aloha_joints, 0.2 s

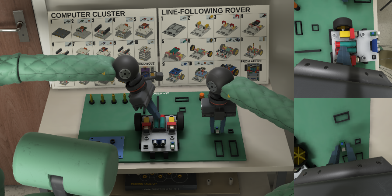R joints 103 58 -98 116 -83 90 -133, 689 -278 30, 1 0 -100, 19 -98 0, 22. L joints 104 33 -96 112 -70 60 -19, 674 -68 74, -3 -47 -88, -100 7 0, 0. Torso joints 468. Camera -556 -355 1190, 75 19 -64, 21 -98 -4
[1.817, 0.584, -1.677, 1.953, -1.224, 1.054, -0.331, 0.00, 1.805, 1.007, -1.705, 2.028, -1.446, 1.569, -2.321, 0.20, 0.468]

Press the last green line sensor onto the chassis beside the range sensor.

[1.813, 0.582, -1.680, 1.954, -1.229, 1.048, -0.330, 0.00, 1.806, 1.007, -1.704, 2.027, -1.444, 1.570, -2.321, 0.00, 0.468]
